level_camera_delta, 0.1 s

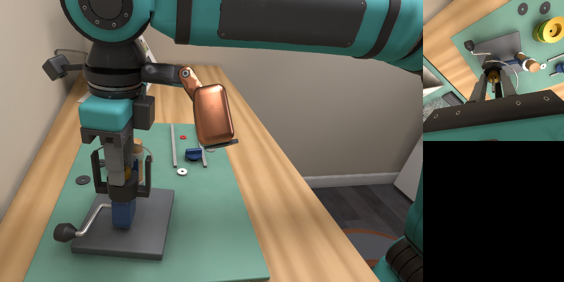R -101 260 330, 0 100 0, 7 0 100, 30. Base. Camera 408, 6 52 85, 99 -11 0

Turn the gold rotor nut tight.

R500500500500501500483
